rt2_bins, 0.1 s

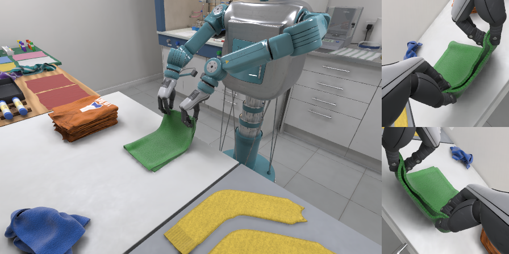R 578 -72 916, -5 -1 -100, 97 24 -5, 1, tips 15 36 126, 21 53 126, 4 52 127. L 579 66 917, -5 1 -100, -97 24 5, 3, tips 15 -32 126, 20 -49 125, 5 -51 125. Base. Camera 1078 594 1364, -58 -61 -54, -72 69 0

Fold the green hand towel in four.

0 128 128 128 128 128 128 255 128 128 128 128 128 128 128 128 128 128 128 128 128 128 128 255 128 128 128 128 128 128 128 128 128 130 128 128
